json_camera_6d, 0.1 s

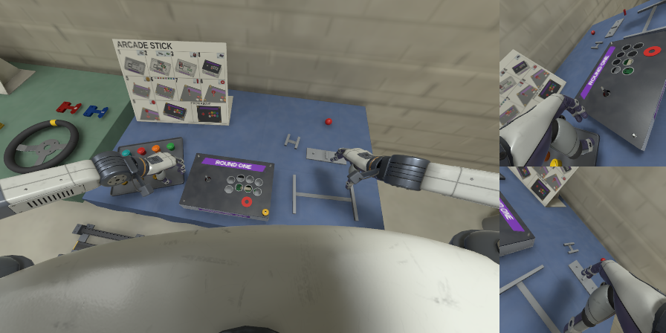R 319 17 632, -1 47 88, -19 -87 46, 95, tips 15 -9 124, 23 101 126, 6 102 126, -10 40 66, -21 39 60. L -277 34 673, 0 47 88, -63 69 -36, 37, tips 15 -21 125, 23 -73 125, 6 -73 126, -10 -40 67, -22 -39 60. Base. Head -3 62. Camera 729, 0 -47 -88
{"right": {"position": [0.319, 0.017, 0.632], "rotation": [-0.982, 0.163, -0.094, -0.188, -0.865, 0.464], "gripper": 0.095, "thumb": [0.015, -0.009, 0.124], "index": [0.023, 0.101, 0.126], "middle": [0.006, 0.102, 0.126], "ring": [-0.010, 0.040, 0.066], "little": [-0.021, 0.039, 0.060]}, "left": {"position": [-0.277, 0.034, 0.673], "rotation": [0.777, 0.555, -0.298, -0.630, 0.687, -0.362], "gripper": 0.037, "thumb": [0.015, -0.021, 0.125], "index": [0.023, -0.073, 0.125], "middle": [0.006, -0.073, 0.126], "ring": [-0.010, -0.040, 0.067], "little": [-0.022, -0.039, 0.060]}, "base": [0.000, 0.000, 0.000], "head": [-0.050, 1.080]}

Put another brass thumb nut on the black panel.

{"right": {"position": [0.319, 0.018, 0.632], "rotation": [-0.982, 0.164, -0.094, -0.188, -0.865, 0.464], "gripper": 0.095, "thumb": [0.015, -0.008, 0.125], "index": [0.023, 0.102, 0.126], "middle": [0.006, 0.102, 0.126], "ring": [-0.010, 0.040, 0.066], "little": [-0.021, 0.039, 0.060]}, "left": {"position": [-0.332, 0.017, 0.685], "rotation": [0.777, 0.555, -0.297, -0.630, 0.687, -0.363], "gripper": 0.038, "thumb": [0.015, -0.021, 0.125], "index": [0.023, -0.073, 0.125], "middle": [0.006, -0.073, 0.125], "ring": [-0.010, -0.040, 0.066], "little": [-0.021, -0.039, 0.060]}, "base": [0.000, 0.000, 0.000], "head": [-0.051, 1.080]}
